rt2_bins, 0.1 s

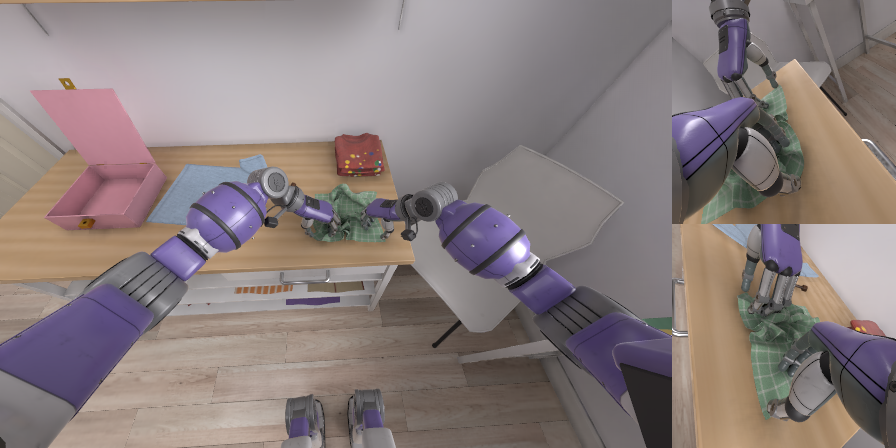R 504 -151 760, 0 0 -100, 72 70 0, 40, tips 15 19 124, 21 74 125, 4 74 125, -12 75 122. L 510 7 760, 0 0 -100, -2 100 0, 40, tips 15 -19 125, 21 -74 125, 4 -74 125, -12 -75 122. Base. Head -5 55. Camera 156 -6 1308, 57 -5 -82, -9 -100 0

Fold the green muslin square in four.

0 128 128 126 128 128 130 149 128 128 128 128 128 128 128 128 128 128 128 128 129 128 126 128 128 128 148 128 128 128 128 128 128 128 128 128 128 128 128 128 128 128 128 128
